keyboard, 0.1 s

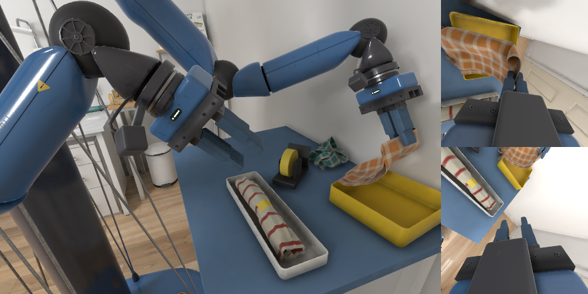R 20 141 282, 72 70 6, 69 -69 -21, 29. L 350 213 414, 21 85 -48, 34 -52 -78, 8. Base. Camera 397, -4 42 91, 100 10 0

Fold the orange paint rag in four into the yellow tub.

L> d3 f4 s4 x3
